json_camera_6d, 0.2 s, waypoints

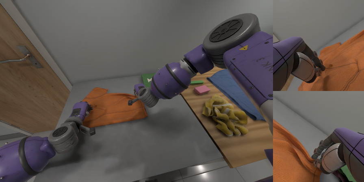R 7 29 615, -6 46 88, -19 -87 45, 0, tips 16 45 121, 25 55 125, 4 54 124, -13 50 122. L -271 109 528, -10 24 97, 17 96 -22, 0, tips 13 -47 120, 23 -51 125, 3 -52 125, -12 -51 122. Base. Head -11 47. Camera 1284, 0 -68 -73
{"right": {"position": [0.007, 0.029, 0.615], "rotation": [-0.980, 0.146, -0.138, -0.193, -0.874, 0.446], "gripper": 0.000, "thumb": [0.016, 0.045, 0.121], "index": [0.025, 0.055, 0.125], "middle": [0.004, 0.054, 0.124], "ring": [-0.013, 0.050, 0.122]}, "left": {"position": [-0.271, 0.109, 0.528], "rotation": [0.981, -0.141, 0.133, 0.168, 0.961, -0.219], "gripper": 0.000, "thumb": [0.013, -0.047, 0.120], "index": [0.023, -0.051, 0.125], "middle": [0.003, -0.052, 0.125], "ring": [-0.012, -0.051, 0.122]}, "base": [0.000, 0.000, 0.000], "head": [-0.200, 0.820]}

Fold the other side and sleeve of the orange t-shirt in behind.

{"right": {"position": [0.009, 0.031, 0.617], "rotation": [-0.981, 0.145, -0.130, -0.188, -0.873, 0.450], "gripper": 0.000, "thumb": [0.018, 0.066, 0.110], "index": [0.020, 0.038, 0.117], "middle": [0.005, 0.046, 0.120], "ring": [-0.013, 0.050, 0.122]}, "left": {"position": [-0.270, 0.115, 0.533], "rotation": [0.981, -0.141, 0.132, 0.168, 0.961, -0.220], "gripper": 0.000, "thumb": [0.014, -0.043, 0.121], "index": [0.022, -0.052, 0.126], "middle": [0.004, -0.052, 0.126], "ring": [-0.012, -0.050, 0.122]}, "base": [-0.001, 0.000, 0.000], "head": [-0.197, 0.821]}
